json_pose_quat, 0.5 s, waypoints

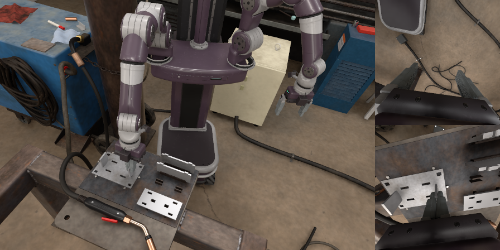R 518 -261 729, 12 -4 -99, 37 93 1, 5. L 281 385 823, 0 0 -100, 0 100 0, 94. Base. Camera 1018 -122 1528, -67 7 -74, 2 100 8
{"right": {"position": [0.518, -0.261, 0.729], "rotation": [0.065, 0.189, 0.980, -0.009], "gripper": 0.005}, "left": {"position": [0.281, 0.385, 0.823], "rotation": [0.001, 0.000, -1.000, 0.001], "gripper": 0.094}, "base": [0.000, 0.000, 0.000]}

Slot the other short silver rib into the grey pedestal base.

{"right": {"position": [0.518, -0.260, 0.723], "gripper": 0.000}, "left": {"position": [0.281, 0.386, 0.823]}, "base": [0.000, 0.000, 0.001]}
